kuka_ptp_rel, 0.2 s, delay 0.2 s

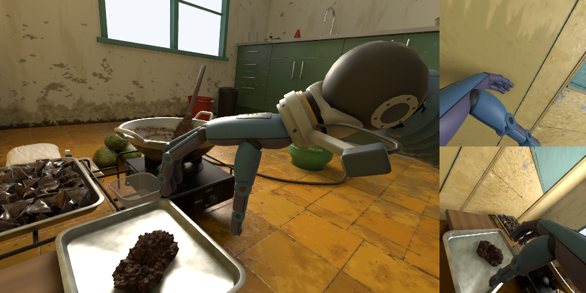R joints 21 32 -4 122 3 -59 37, 696 -393 322, 33 -4 -94, 92 -21 33, 91, tips 15 -12 144, 23 94 142, 6 94 142, -11 95 138. L joints 59 2 -49 107 -41 -83 126, 843 -121 566, 84 -41 -35, -48 -87 -11, 116, tips 15 27 139, 23 -111 142, 6 -111 142, -11 -111 137. Torso joints 23. Camera 666 -145 487, 5 -95 -31, -99 -8 8

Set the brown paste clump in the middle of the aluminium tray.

R: PTP_REL {A1 -2.12, A2 -0.94, A3 0.68, A4 2.15, A5 -3.28, A6 1.79, A7 0.65}
R: GRIP(91.2)
L: PTP_REL {A1 0.06, A2 -0.02, A3 0.02, A4 0.01, A5 0.01, A6 -0.02, A7 -0.05}
